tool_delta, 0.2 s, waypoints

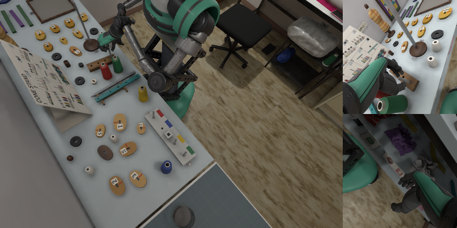R -259 1074 1068, 22 94 27, -56 35 -75, 60, tips 15 9 124, 21 84 125, 4 85 125, -12 85 122, -28 86 109. L -286 843 763, -1 100 -1, 100 1 2, 21, tips 15 -30 124, 23 -66 125, 6 -66 124, -10 -40 65, -21 -39 59. Base. Camera 1698, 7 91 41, 100 -7 0

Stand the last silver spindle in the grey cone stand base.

R499500500500499499499t500500500i500501500m500500500r500499500 L500500502500500500496t500498499i500501500m500500501r500499500l500500499 B500500500
